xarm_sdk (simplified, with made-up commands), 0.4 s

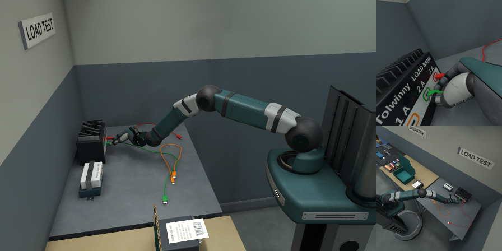R 794 -386 57, 92 14 -37, 15 -99 0, 1, tips 15 35 125, 16 58 126, 6 45 63. Base. Camera 425 793 705, 0 -90 -43, -100 0 0
arm.set_servo_cartesian([793.5, -386.4, 57.0, -179.6, -68.1, 8.4])
arm.set_gripper_position(13)
arm.move_thumb(14.9, 35.5, 124.8)
arm.move_index(15.6, 58.5, 125.9)
arm.move_middle(6.4, 45.5, 62.7)
base.move(0.0, 0.0, 0.0)

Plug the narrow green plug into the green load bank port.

arm.set_servo_cartesian([797.9, -386.8, 57.0, -168.8, -67.7, -2.5])
arm.set_gripper_position(0)
arm.move_thumb(16.8, 56.6, 116.7)
arm.move_index(19.6, 36.4, 116.9)
arm.move_middle(6.4, 44.5, 63.7)
